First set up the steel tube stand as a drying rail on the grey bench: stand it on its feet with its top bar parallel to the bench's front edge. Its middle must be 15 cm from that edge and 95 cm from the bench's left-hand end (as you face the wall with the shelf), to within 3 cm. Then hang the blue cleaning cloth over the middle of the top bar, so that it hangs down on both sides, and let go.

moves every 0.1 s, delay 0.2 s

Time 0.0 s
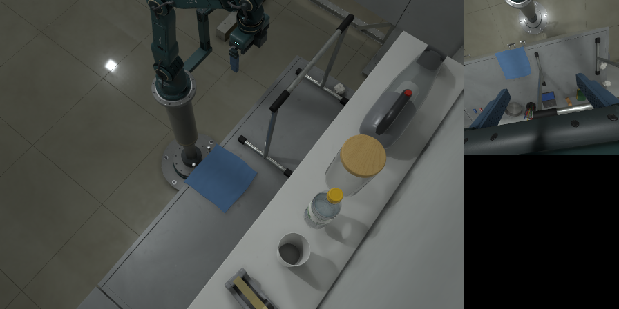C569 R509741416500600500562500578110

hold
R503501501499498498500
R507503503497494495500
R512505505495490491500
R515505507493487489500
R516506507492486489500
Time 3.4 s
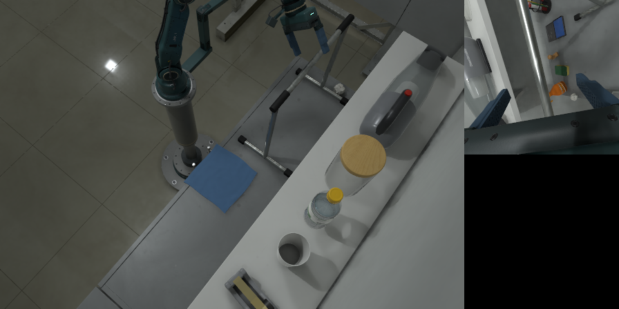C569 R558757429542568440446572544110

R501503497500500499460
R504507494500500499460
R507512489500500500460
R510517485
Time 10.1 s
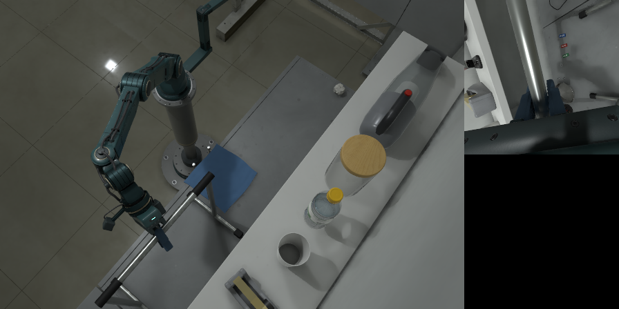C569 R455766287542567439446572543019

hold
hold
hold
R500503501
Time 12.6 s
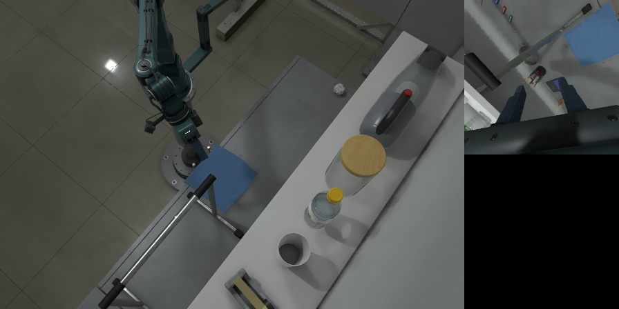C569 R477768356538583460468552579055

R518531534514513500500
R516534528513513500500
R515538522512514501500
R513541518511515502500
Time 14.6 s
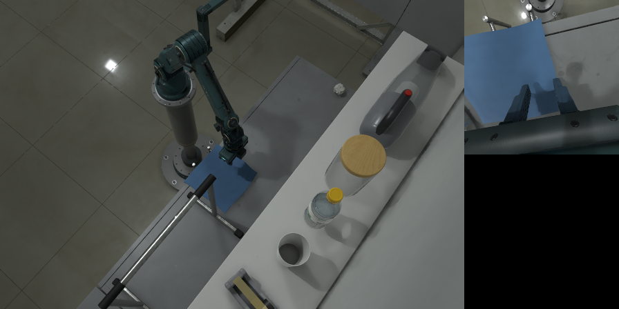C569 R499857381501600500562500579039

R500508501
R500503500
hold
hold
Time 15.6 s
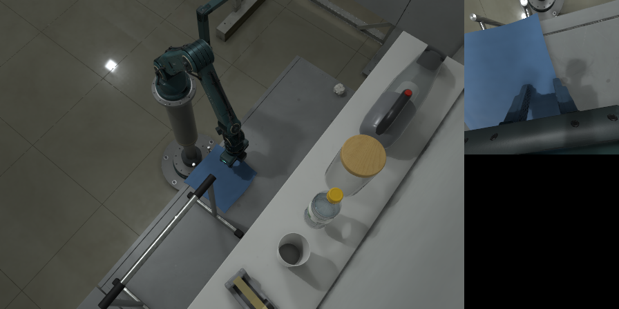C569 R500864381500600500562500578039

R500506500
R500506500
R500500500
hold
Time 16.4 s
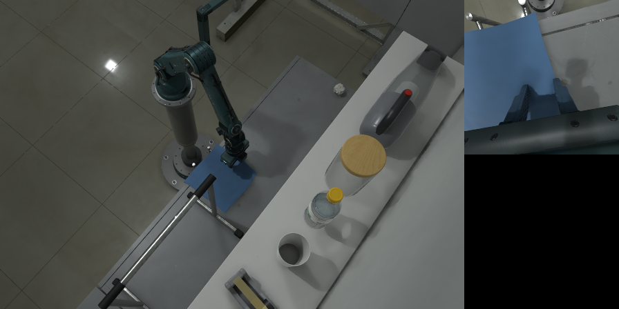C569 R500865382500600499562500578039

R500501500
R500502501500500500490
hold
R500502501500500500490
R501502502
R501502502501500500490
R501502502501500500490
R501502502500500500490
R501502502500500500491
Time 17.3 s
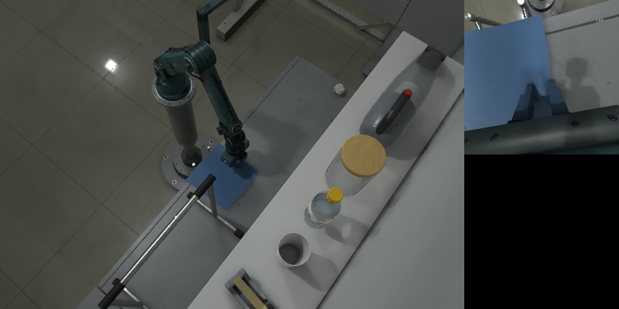C569 R500865382500600499562500578023

R500502502500500500493
R500502501501500500495
R500502501
hold
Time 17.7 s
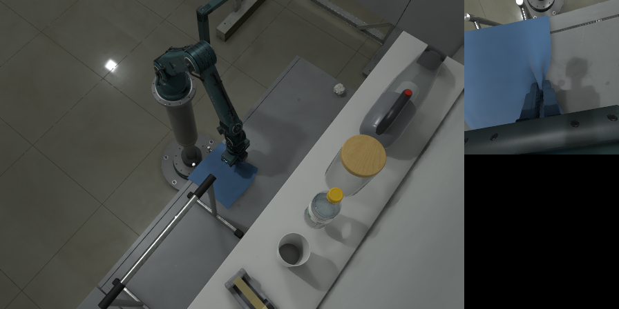C569 R501865382500600499562501578008

hold
R500498501
R500492501
R500483501
R500475500
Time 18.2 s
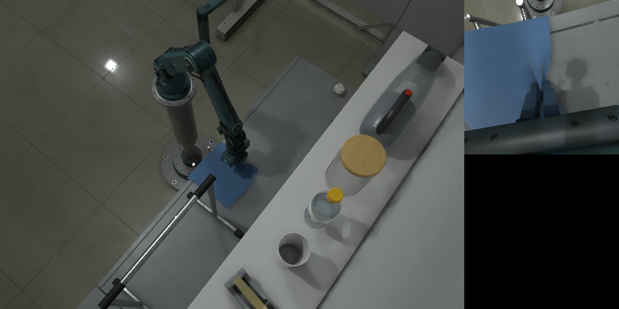C569 R501865383500600500562500578008

R501467499
R501462499
R501458499
R501455499
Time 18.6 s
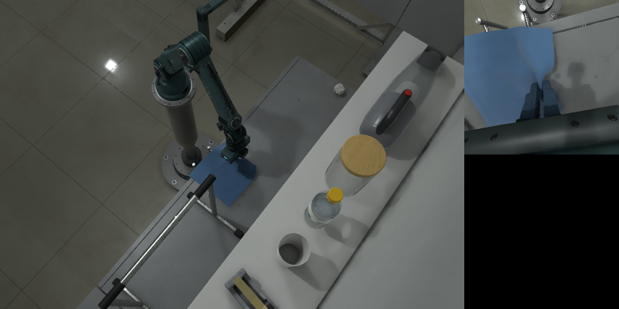C569 R501855383500600500562500578008

R502454497500499500500
R503454496499498499500
R504454493499496499500
R506453490498492499500
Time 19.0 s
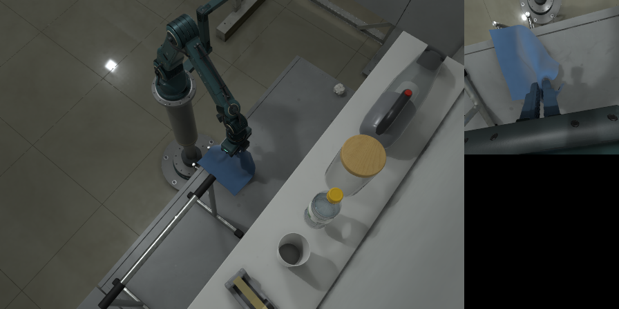C569 R501837382500600500562500578008

R509452485497488498500
R511450481496485498500
R511449478496483498500
R512449478495482498500
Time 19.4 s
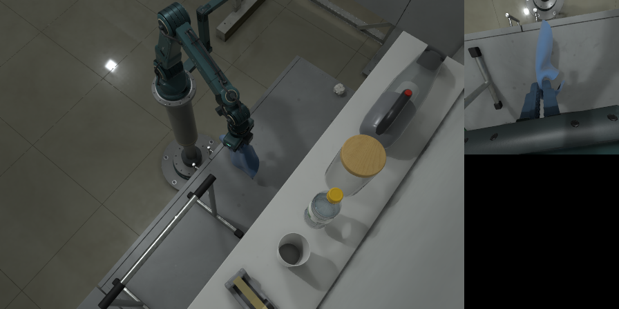C569 R504817378503600497553501585007

R512450478495482498500
R513449478494482498500
R512450477494482499500
R512449477494482499500
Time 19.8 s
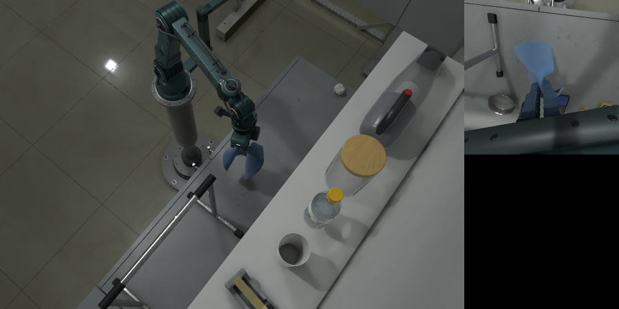C569 R509796369507599491531506595007

R512450477494482499500
R511450477493482500500
R509453476493482500500
R506457474492483500490
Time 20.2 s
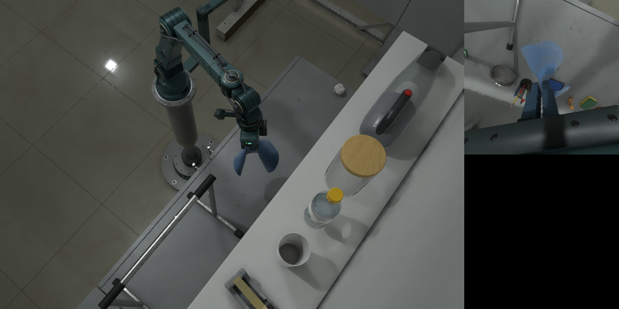C569 R513777361511598486508513599005

R499462470491483500500
R493468467490484500500
R487475464488485501500
R481481462487486502500
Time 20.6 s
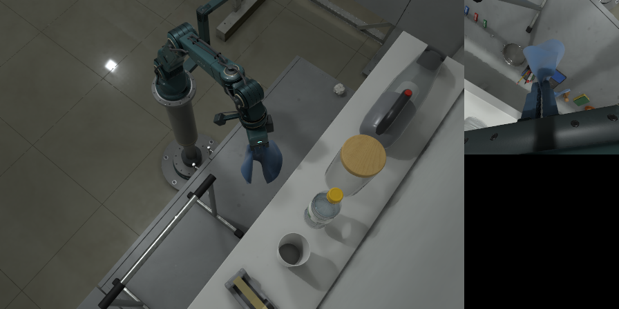C569 R515756349516596478481525595004

R476486461486486502500
R473489459485487503500
R469491457485488504500
R467492457485489505500
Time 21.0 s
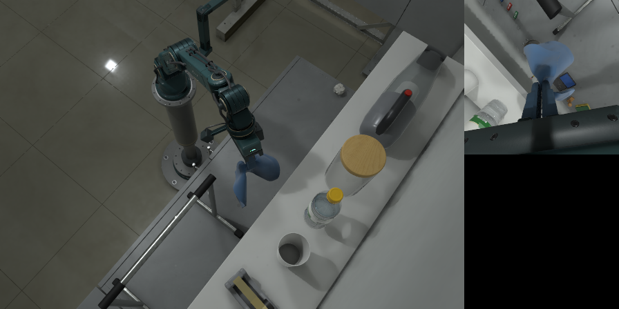C569 R508747334520592465461540583004

R465493458485490506500
R462493457484491506500
R461494457484493507500
R458495457484494509500
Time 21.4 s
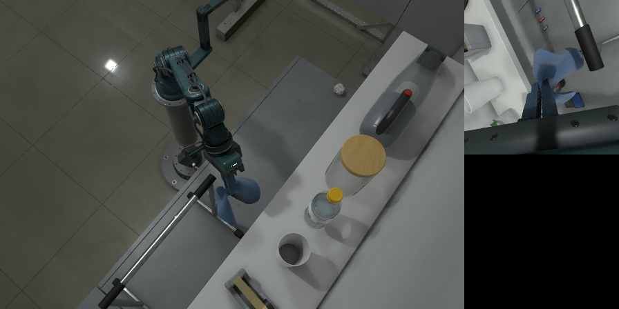C569 R497744319520585452447551568004

R459496458485495509500
R460496460486496509500
R466497467488497508500
R473498474491498507500
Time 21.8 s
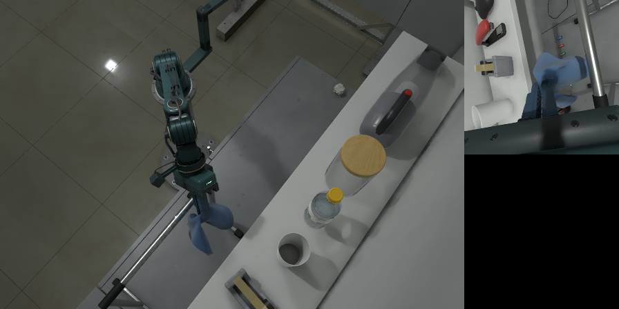C569 R478742300516574435434557548004

R481498482493498505500
R489499488496499504500
hold
hold
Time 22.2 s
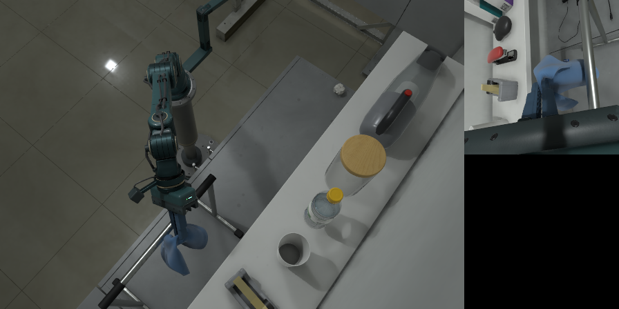C569 R467741288512566426427556538004

R500500500
hold
hold
R500500500499499500500
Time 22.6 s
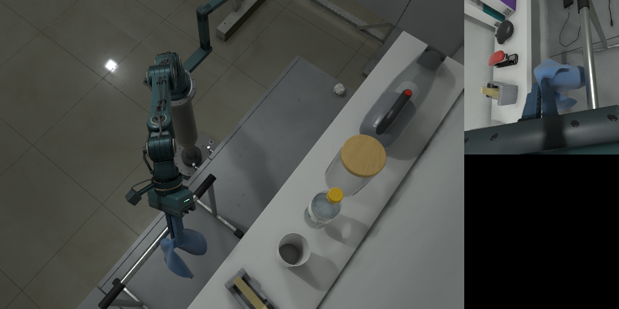C569 R465741287511565425426556537004

hold
hold
hold
hold
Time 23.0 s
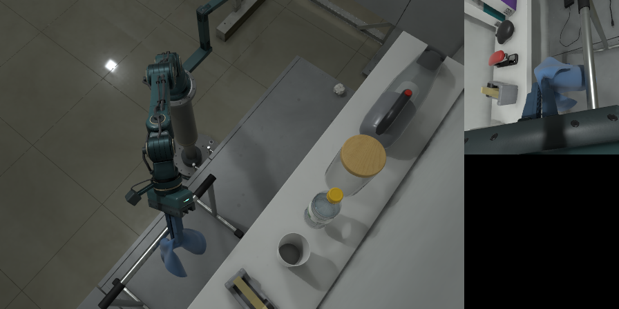C569 R465741287511565424425556536004

hold
hold
hold
hold
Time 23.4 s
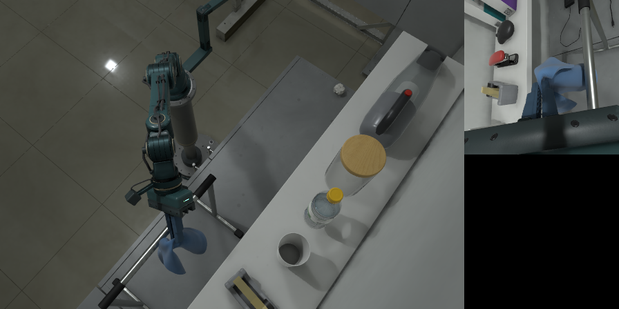C569 R465741287511565424425556536004

hold
hold
hold
hold
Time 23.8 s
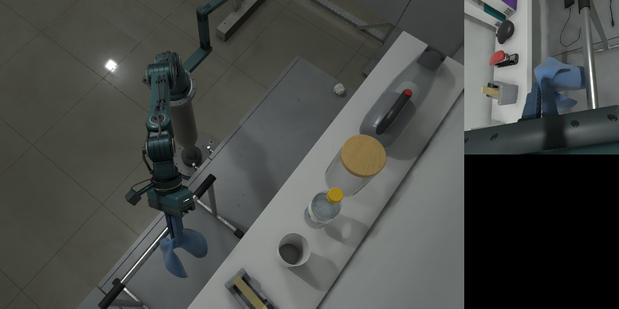C569 R465741287511565424425556536004

hold
hold
hold
hold
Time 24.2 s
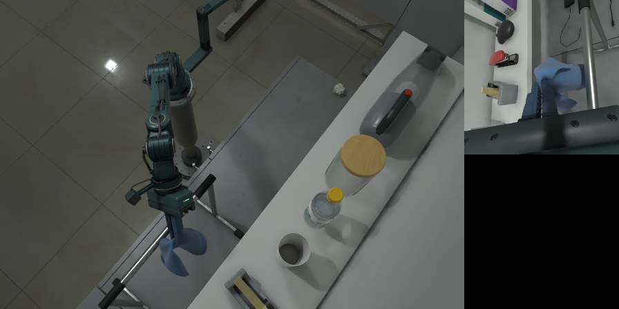C569 R465741287511565424425556536004

hold
hold
hold
hold
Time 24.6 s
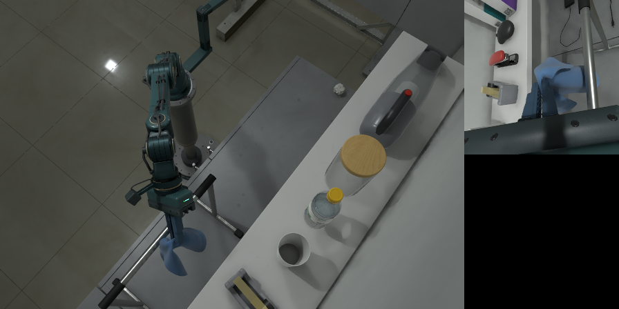C569 R465741287511565424425556536004

hold
hold
hold
hold
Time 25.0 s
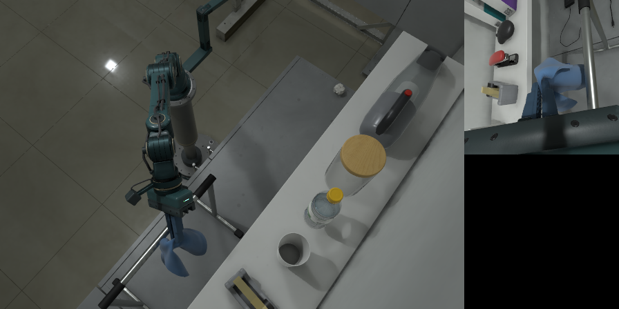C569 R465741287511565424425556536004

hold
hold
hold
hold
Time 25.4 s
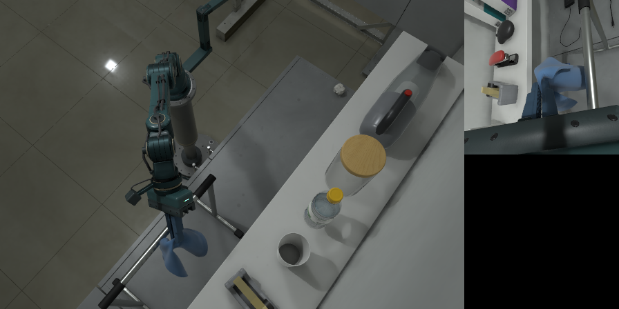C569 R465741287511565424425556536004

hold
hold
hold
hold
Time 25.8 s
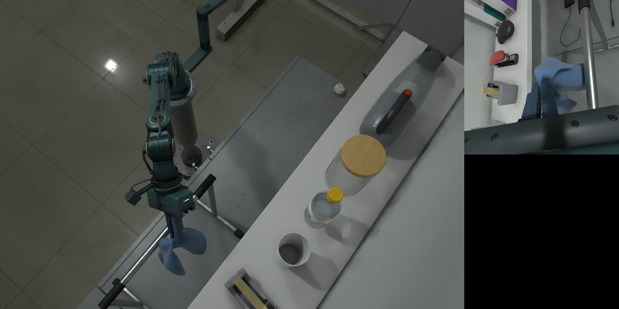C569 R465741287511565424425556536004

hold
hold
hold
hold
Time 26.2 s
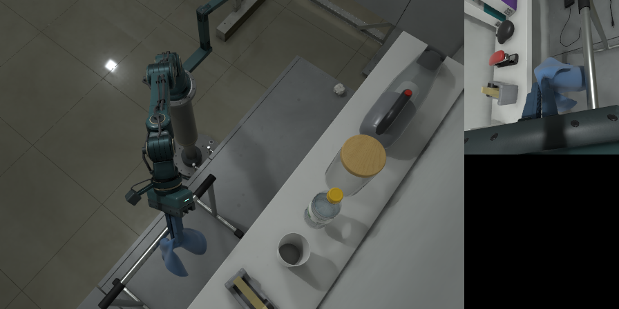C569 R465741287511565424425556536004

hold
hold
hold
hold
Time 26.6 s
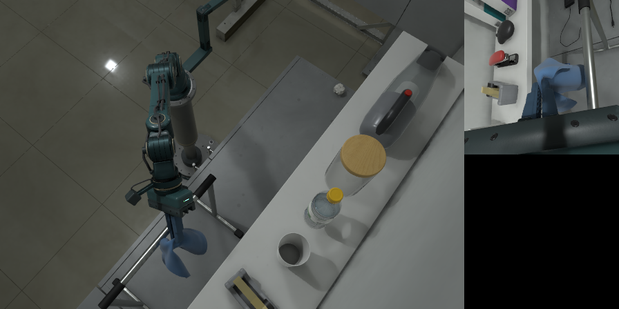C569 R465741287511565424425556536004

hold
hold
hold
hold
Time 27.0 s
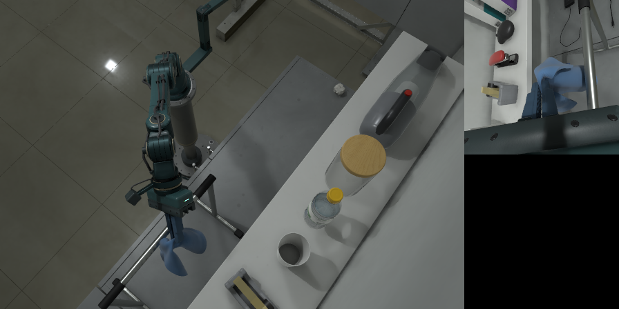C569 R465741287511565424425556536004

hold
hold
hold
hold
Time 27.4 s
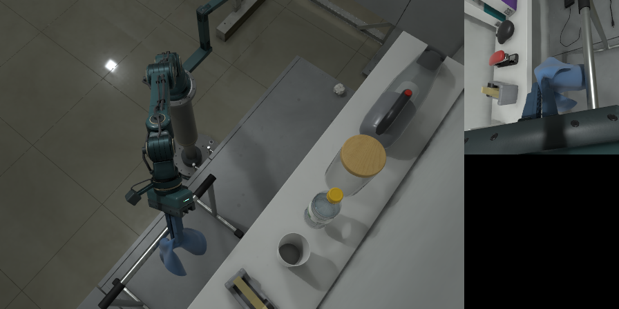C569 R465741287511565424425556536004

hold
hold
hold
hold
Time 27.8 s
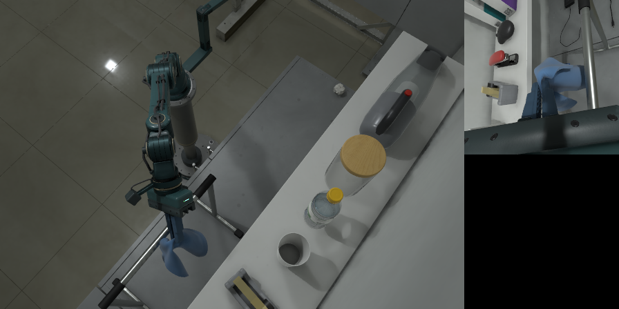C569 R465741287511565424425556536004

hold
hold
hold
hold
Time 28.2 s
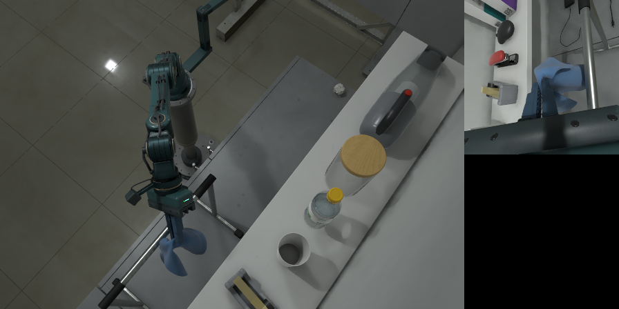C569 R465741287511565424425556536004

hold
hold
hold
R495499500501500501500
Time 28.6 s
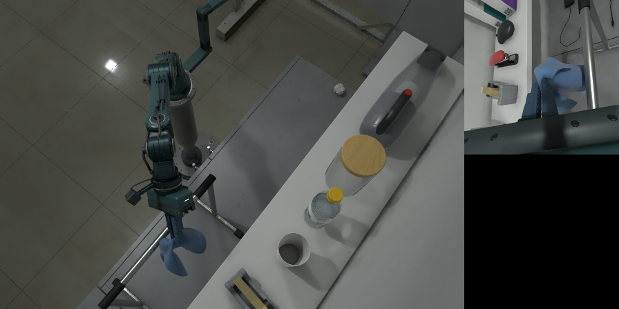C569 R465741287511565424425556536004

R489499501
R481499503502501503500
R474499506503502504500
R471499510504502504500
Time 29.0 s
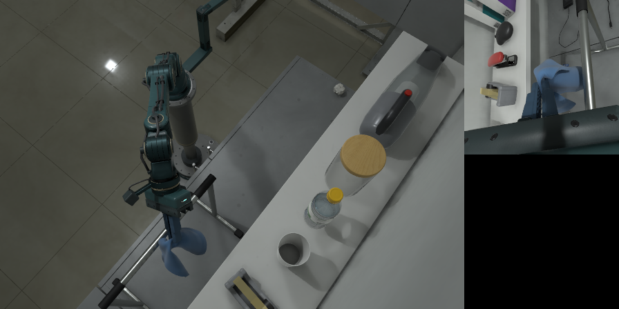C569 R463741287511565425425555537004

R471500514505501504500
R473504517508501504500
R477509516509501504500
R483516513509501503500
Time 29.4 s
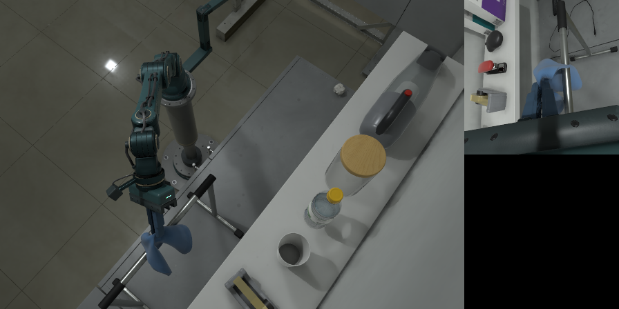C569 R452740291506570428423549542004

R488522510510501502500
R491526507510500501500
R493527505510500501500
R495527504509500501500
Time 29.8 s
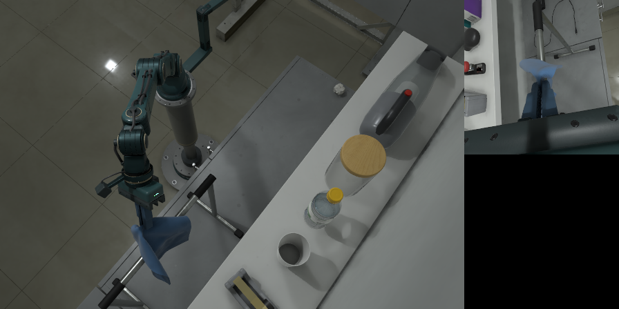C569 R445746297502578438422540548004

R496527504508500501500
R496525503506501501500
R497522502504501501500
R498520502503500500500
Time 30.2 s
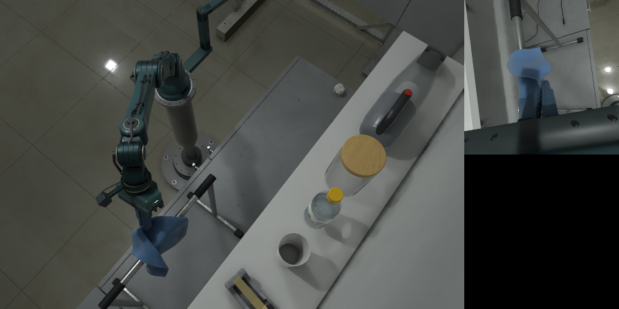C569 R442758298501586448422533553004

R499517501
R500515500
R500512500
hold
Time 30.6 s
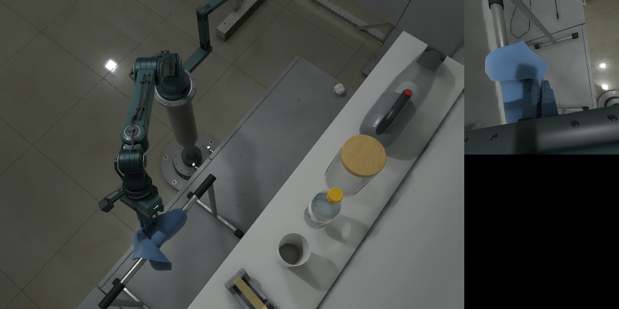C569 R442766299501588452422531554004

R500502500
hold
hold
hold
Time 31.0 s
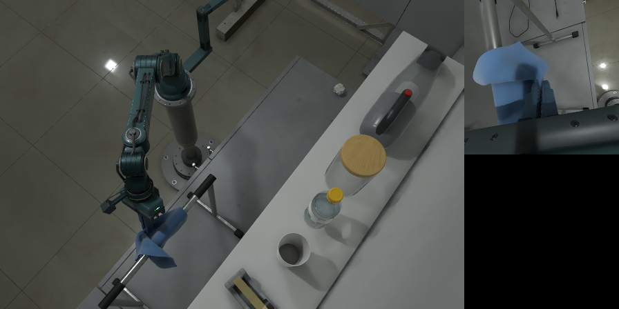C569 R442769299501588452422531554004

hold
hold
hold
hold
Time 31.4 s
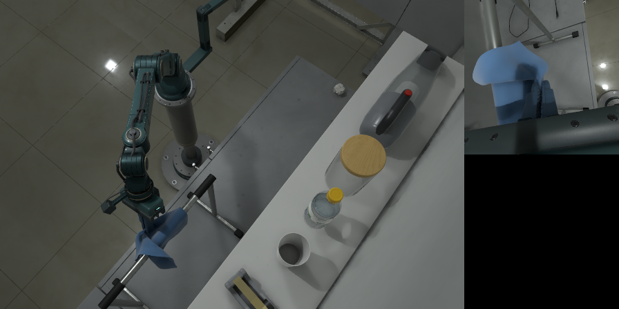C569 R442769299501588452422531554004

hold
hold
hold
hold
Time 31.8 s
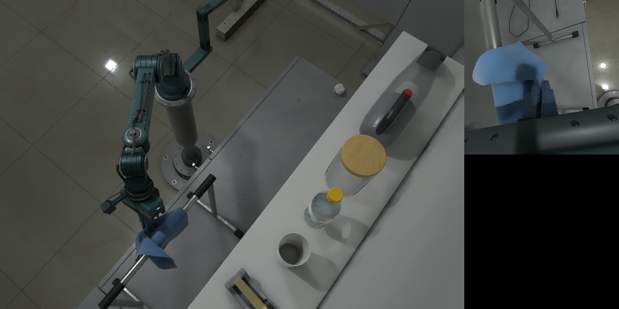C569 R442769299501588452422531554004

hold
hold
hold
hold
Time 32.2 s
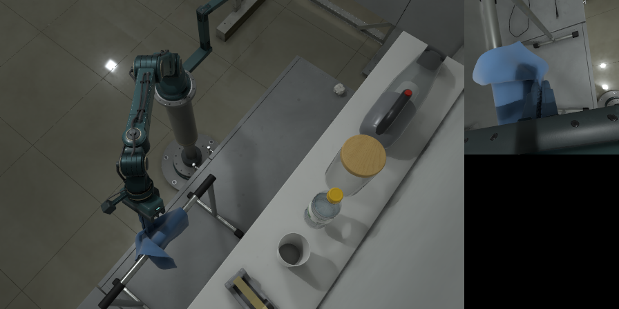C569 R442769299501588452422531554004

hold
hold
hold
hold
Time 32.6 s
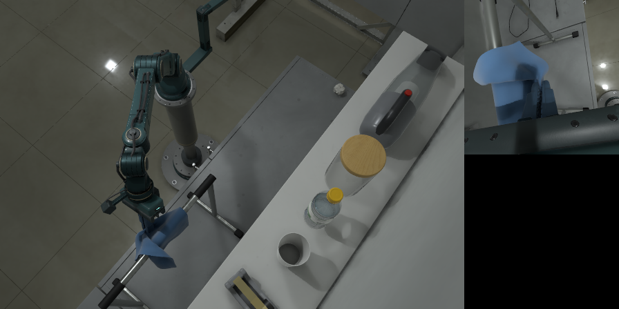C569 R442769299501588452422531554004

hold
hold
hold
hold
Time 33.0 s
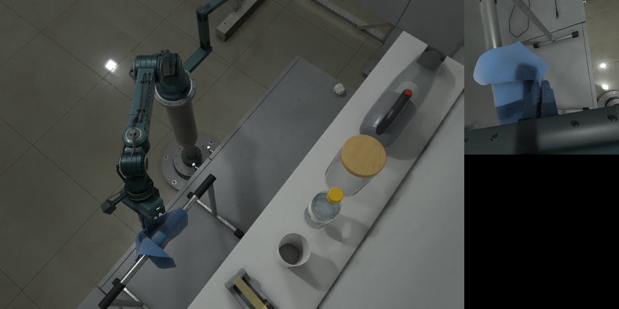C569 R442769299501588452422531554004

hold
R499505501
R499509501
R499511501
R499510501
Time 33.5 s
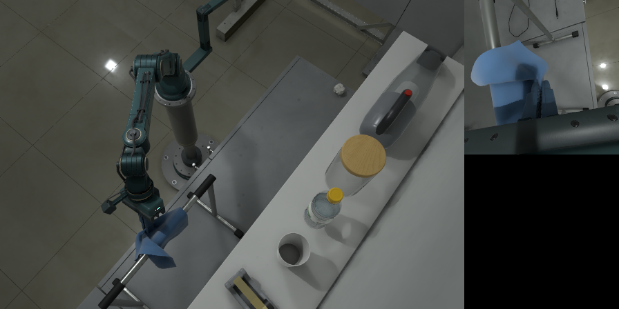C569 R442771299501588452422531554004

R499507501
hold
hold
hold
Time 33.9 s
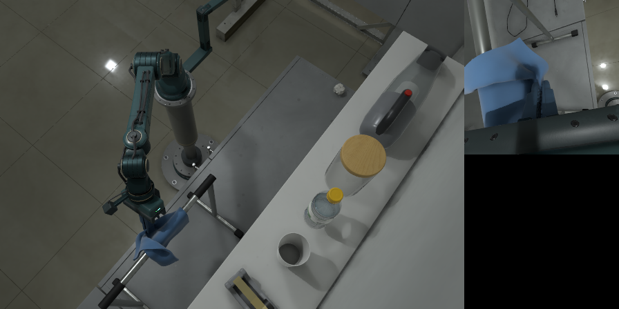C569 R441774299501588452422531554004

hold
hold
hold
hold
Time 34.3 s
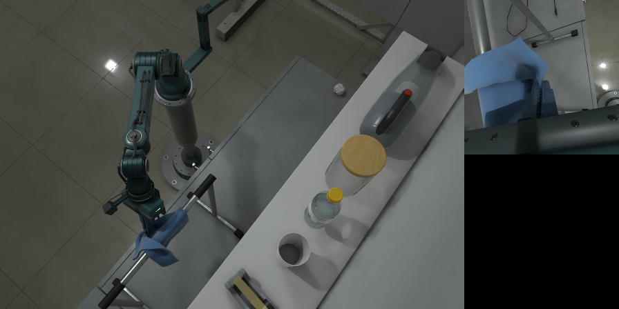C569 R441774299501588452422531554004

hold
hold
hold
hold
